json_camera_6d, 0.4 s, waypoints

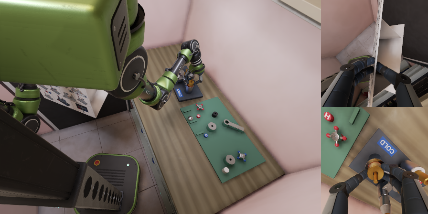R 201 -160 984, -8 56 83, -89 -41 19, 25, tips 0 -20 144, 12 22 146, -12 21 146. L -563 -189 799, -36 54 76, 35 -67 65, 0, tips 0 7 144, 12 -6 146, -12 -7 146. Base. Camera 1671, 8 -56 -82
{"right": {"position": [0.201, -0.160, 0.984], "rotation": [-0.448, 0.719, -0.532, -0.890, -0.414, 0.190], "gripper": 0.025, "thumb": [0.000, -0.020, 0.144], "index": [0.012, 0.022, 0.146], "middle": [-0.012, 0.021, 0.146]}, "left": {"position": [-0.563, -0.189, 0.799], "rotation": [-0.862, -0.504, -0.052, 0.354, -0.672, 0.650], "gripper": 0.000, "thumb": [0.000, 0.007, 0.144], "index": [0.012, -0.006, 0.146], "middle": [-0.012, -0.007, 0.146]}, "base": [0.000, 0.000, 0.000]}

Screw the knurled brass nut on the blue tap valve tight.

{"right": {"position": [0.200, -0.160, 0.984], "rotation": [-0.483, 0.702, -0.523, -0.872, -0.441, 0.214], "gripper": 0.011, "thumb": [0.000, -0.013, 0.141], "index": [0.012, 0.016, 0.144], "middle": [-0.012, 0.016, 0.144]}, "left": {"position": [-0.562, -0.190, 0.799], "rotation": [-0.861, -0.506, -0.053, 0.356, -0.673, 0.649], "gripper": 0.000, "thumb": [0.000, -0.017, 0.130], "index": [0.012, 0.018, 0.131], "middle": [-0.012, 0.017, 0.132]}, "base": [0.000, 0.000, 0.000]}
